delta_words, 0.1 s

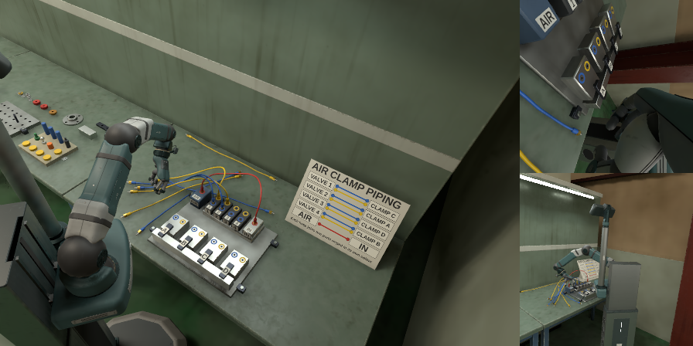R -349 1015 910, -53 79 -29, 52 3 -85, 16, tips 18 25 107, 18 68 108, 6 44 74. Base. Camera 1156, 6 70 72, 100 -9 0

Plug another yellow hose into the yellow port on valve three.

R left 3 down 11 tipnear 2 tipright 1t500500500i500500500m500500500
